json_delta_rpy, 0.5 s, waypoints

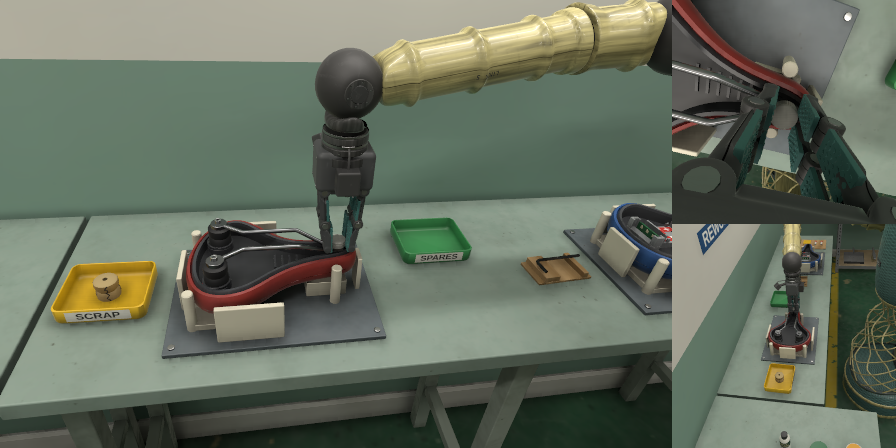R 628 189 105, -1 1 -100, -15 -99 -1, 22. Camera 87 383 511, 78 -27 -56, -30 -95 5

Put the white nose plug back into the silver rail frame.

{"arm": {"position": {"x": -0.1, "y": -1.6, "z": 2.8}, "rotation": {"roll": -0.2, "pitch": 0.4, "yaw": 0.0}, "grip": 0.43}}
